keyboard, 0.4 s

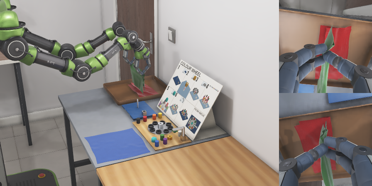R -1 807 2136, 0 100 1, -95 0 -32, 0, tips 0 -4 142, 12 6 145, -12 5 145. L -72 807 2318, 0 100 0, 91 0 41, 0, tips 0 5 142, 12 -6 145, -12 -6 145. Base. Camera 972, -1 40 92, 100 2 0

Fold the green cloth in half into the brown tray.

R> d4 f9 w2 L> d5 f9 w2
